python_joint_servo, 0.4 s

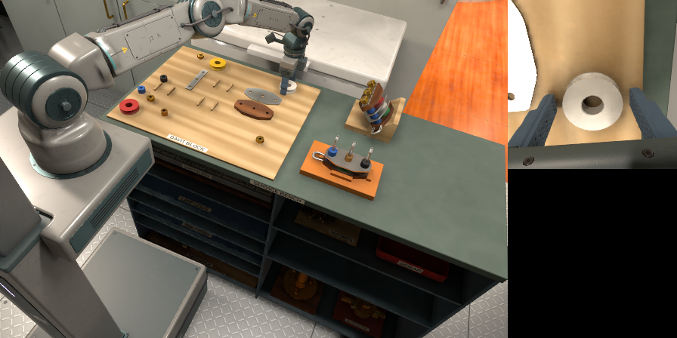R joints 17 83 -28 34 30 68 58, 709 -299 825, -1 0 -100, 100 -3 -1, 74. Torso joints 586. Base. Camera -315 -535 1585, 62 20 -76, 38 -92 7
arm.servo_j([0.298, 1.441, -0.489, 0.592, 0.522, 1.181, 1.020])
arm.gripper.move(0.074)
torso.move(0.586)
base.move(0.000, 0.000, 0.000)

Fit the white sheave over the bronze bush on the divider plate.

arm.servo_j([0.299, 1.446, -0.487, 0.591, 0.522, 1.177, 1.020])
arm.gripper.move(0.034)
